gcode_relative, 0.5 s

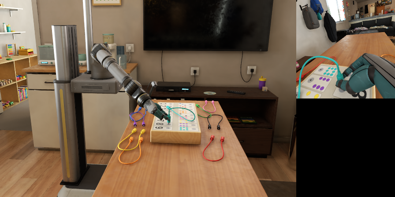R 490 -561 84, 81 0 -58, 0 -100 0, 1, tips 14 29 104, 13 48 106, 6 38 52. Base. Camera 527 -1656 465, -10 96 -26, 99 11 0

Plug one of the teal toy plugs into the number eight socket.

G91 G1 X-0.8 Y1.8 Z-3.7 A0.3 B6.0 C-0.2 S0.0
